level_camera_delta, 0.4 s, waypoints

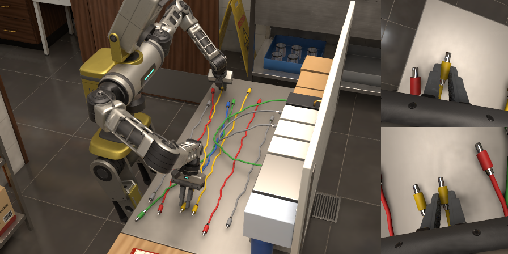R -71 1280 1190, -17 91 -39, -91 0 41, 14. L 104 1281 1937, 12 90 41, 96 0 -27, 14. Base. Camera 1297, -2 62 79, 100 4 0

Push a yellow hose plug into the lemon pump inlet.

R502480500501494497486 L502484498500506501486 B500500500
